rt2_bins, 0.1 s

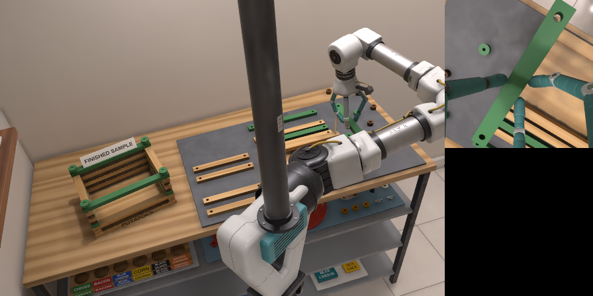R 176 -633 191, -7 -14 -99, 53 84 -15, 29, tips 0 -24 199, 17 11 198, -16 10 199. Base. Camera -364 437 1144, 56 -50 -66, -73 -68 -11

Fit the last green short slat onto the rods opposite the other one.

0 128 128 125 129 128 128 234 128 128 128 128 128 128 128 128 128 128 128 128
